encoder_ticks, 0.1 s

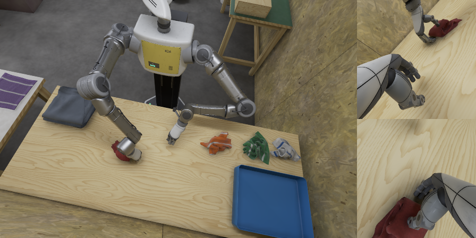R joints 102 20 -134 87 120 -29 -17, 618 -98 35, -9 -55 -83, 14 82 -56, 56, tips 13 15 134, 24 87 135, 6 87 135, -11 88 131. L joints 41 61 -81 137 12 -67 75, 470 156 78, 0 0 -100, -92 39 0, 43, tips 14 -21 134, 25 -80 135, 6 -81 135, -11 -81 131. Torso joints 771. Base. Camera 835 178 1150, -43 -1 -90, -18 98 8
3211,2272,519,3041,3415,1715,1858,56,13,15,134,24,87,135,6,87,135,-11,88,131,2515,2746,1130,3612,2181,1291,2907,43,14,-21,134,25,-80,135,6,-81,135,-11,-81,131,771,0,0,2048

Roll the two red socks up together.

3202,2285,529,3048,3388,1714,1877,48,13,19,134,24,82,135,6,83,135,-11,83,131,2515,2746,1130,3612,2181,1291,2907,43,14,-21,134,25,-80,135,6,-80,135,-11,-81,131,771,0,0,2048
